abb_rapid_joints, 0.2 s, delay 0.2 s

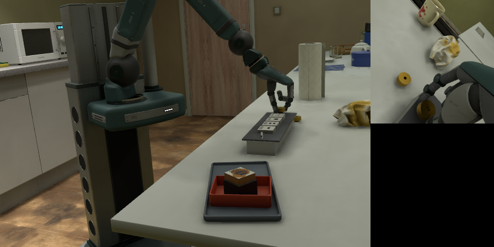R joints -39 18 122 3 0, 451 331 59, 0 0 -100, 78 62 0, 3, tips 1 35 124, 29 61 125, 6 45 69. Torso joints 470. Base. Camera 1216 -566 318, -80 55 -24, 58 81 -8
MoveAbsJ [-38.6,18.1,121.7,3.2,0.1], vmax, fine, tool0;
g_MoveTo 3.2;
Set_thumb [1.4,34.8,124.1];
Set_index [29.4,60.8,125.1];
Set_middle [6.3,45.4,69.4];
Set_torso [469.6];
Set_base [0.0,0.0,0.0];

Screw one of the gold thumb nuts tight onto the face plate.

g_MoveTo 0.0;
Set_thumb [12.6,38.8,122.5];
Set_index [21.3,55.3,122.8];
Set_middle [6.3,45.4,68.6];
